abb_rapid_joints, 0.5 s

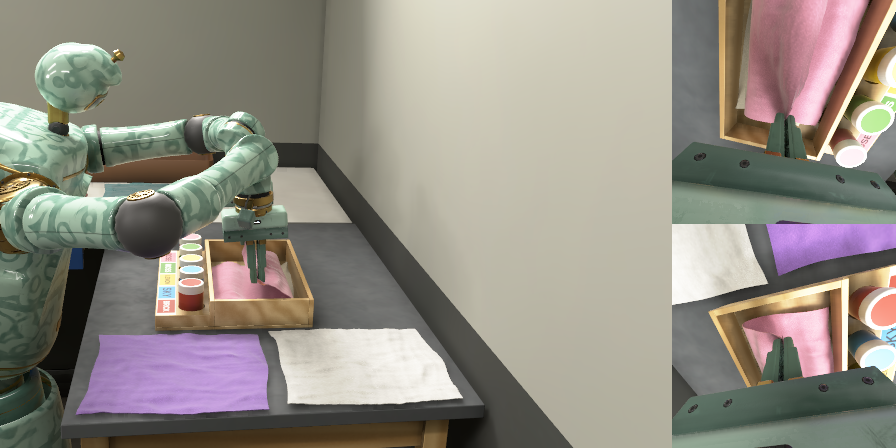R joints 127 51 -91 112 -119 115 -67, 540 -230 78, 8 0 -100, -100 0 -8, 3. L joints 120 6 -81 88 -129 123 130, 536 -34 82, 7 0 -100, -100 1 -7, 3. Torso joints 113. Base. Camera 396 -1543 585, 20 93 -29, 98 -19 6
T_ROB_R: MoveAbsJ [127.5,51.4,-91.4,112.1,-119.0,115.3,-67.1], vmax, fine, tool0;
T_ROB_R: g_MoveTo 2.8;
T_ROB_L: MoveAbsJ [119.7,5.8,-81.1,88.2,-129.1,123.2,129.8], vmax, fine, tool0;
T_ROB_L: g_MoveTo 2.5;
Set_torso [113.3];
Set_base [0.0,0.0,0.0];

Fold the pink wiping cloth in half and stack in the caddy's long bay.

T_ROB_R: MoveAbsJ [124.2,53.9,-91.6,118.6,-119.6,113.6,-62.4], vmax, fine, tool0;
T_ROB_R: g_MoveTo 1.8;
T_ROB_L: MoveAbsJ [115.5,6.8,-81.3,95.2,-130.5,122.3,136.0], vmax, fine, tool0;
T_ROB_L: g_MoveTo 1.7;
Set_base [0.0,-0.1,0.0];
